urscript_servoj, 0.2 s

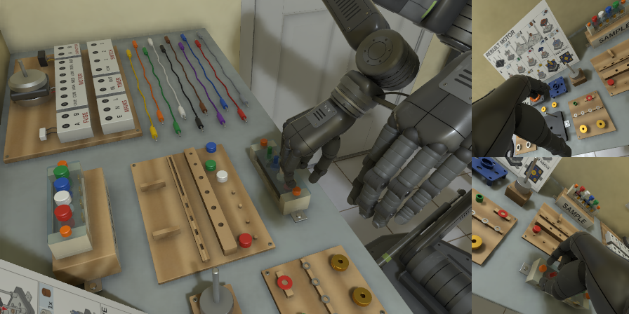R joints 127 42 -114 123 -116 76 -83, 497 -157 70, 3 -1 -100, 98 -20 3, 12, tips 15 27 124, 15 66 125, 6 43 74, -10 41 65, -22 40 58. L joints 115 17 -71 93 -111 103 -110, 531 12 240, 0 0 -100, -100 0 0, 96, tips 15 12 123, 21 -106 124, 4 -106 125, -13 -107 122, -28 -104 102. Torso joints 177. Camera 825 158 517, -39 -63 -67, -86 51 2
servoj([2.2194, 0.7276, -1.9975, 2.1523, -2.0244, 1.3333, -1.4406]) # right
rq_move(222) # right
set_thumb([0.015, 0.027, 0.124]) # right
set_index([0.015, 0.066, 0.125]) # right
set_middle([0.006, 0.043, 0.074]) # right
set_ring([-0.010, 0.041, 0.065]) # right
set_little([-0.022, 0.040, 0.058]) # right
servoj([2.0043, 0.2933, -1.2311, 1.6206, -1.9365, 1.7975, -1.9202]) # left
rq_move(0) # left
set_thumb([0.015, 0.012, 0.123]) # left
set_index([0.021, -0.106, 0.124]) # left
set_middle([0.004, -0.106, 0.125]) # left
set_ring([-0.013, -0.107, 0.122]) # left
set_little([-0.028, -0.104, 0.102]) # left
set_torso([0.177])

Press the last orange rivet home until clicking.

servoj([2.2244, 0.7476, -1.9975, 2.1774, -2.0028, 1.3181, -1.4620]) # right
rq_move(221) # right
set_index([0.014, 0.066, 0.125]) # right
set_ring([-0.010, 0.040, 0.065]) # right
servoj([2.0090, 0.2924, -1.2289, 1.6185, -1.9346, 1.8003, -1.9216]) # left
set_torso([0.176])
